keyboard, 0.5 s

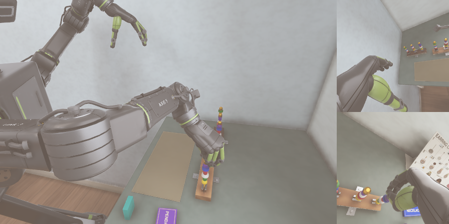R 107 405 445, 0 100 0, 85 0 -52, 0, tips 25 46 117, 23 59 126, 6 55 124, -10 41 60, -22 41 54. L -152 106 758, 0 100 0, -97 0 -24, 96, tips 15 12 123, 21 -106 124, 4 -106 125, -13 -107 122, -28 -104 102. Base. Camera 544, -2 47 88, 100 4 0

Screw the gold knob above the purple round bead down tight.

R> r1 z32 thumb -2 -5 2 index 0 2 0 middle 1 5 1 ring 0 0 1 little 0 0 1 L> a1
